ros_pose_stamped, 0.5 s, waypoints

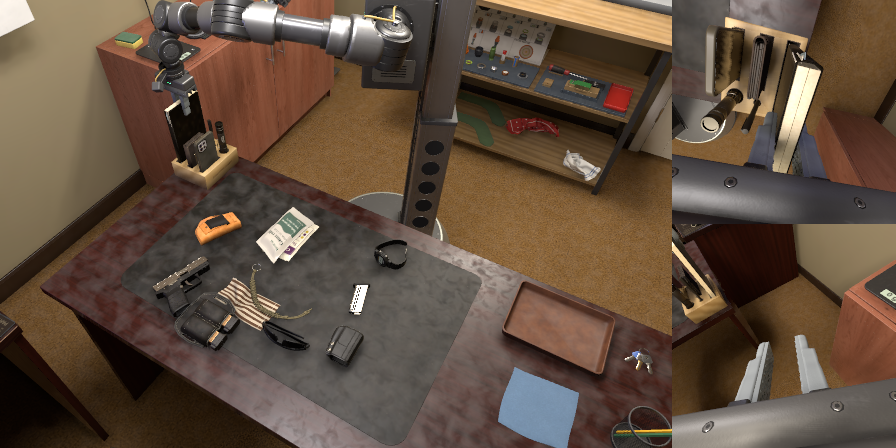R 513 -303 1030, 63 53 -57, 64 -77 0, 24. L 665 191 964, -1 -2 -100, 90 -44 0, 16. Base. Camera 113 1459 1890, 5 -67 -74, -100 -8 1
right_pose: {position: {x: 0.5125, y: -0.3032, z: 1.0301}, orientation: {x: -0.833, y: -0.304, z: -0.435, w: 0.158}}
right_gripper: {position: 0.0242}
left_pose: {position: {x: 0.6652, y: 0.1913, z: 0.9643}, orientation: {x: 0.848, y: 0.530, z: -0.011, w: 0.005}}
left_gripper: {position: 0.0161}
base: {forward: 0.0000, left: 0.0000, turn_left: 0.000}

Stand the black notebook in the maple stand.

right_pose: {position: {x: 0.5126, y: -0.3031, z: 1.0308}, orientation: {x: -0.833, y: -0.304, z: -0.435, w: 0.157}}
left_pose: {position: {x: 0.6656, y: 0.1922, z: 0.9332}, orientation: {x: 0.848, y: 0.530, z: -0.011, w: 0.005}}
left_gripper: {position: 0.0000}
base: {forward: 0.0000, left: 0.0000, turn_left: -0.001}
